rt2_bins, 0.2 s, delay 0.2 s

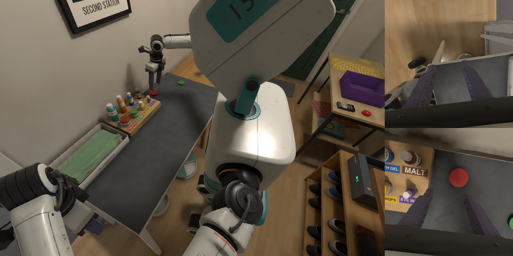R 537 -419 102, 17 -3 -98, -21 -98 0, 64. L 413 342 179, 1 0 -100, 97 -23 1, 52. Base. Camera 137 394 728, 12 -65 -75, -97 -24 5

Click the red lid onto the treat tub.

0 136 121 113 129 134 125 120 128 128 128 128 128 128 152 128 128 128
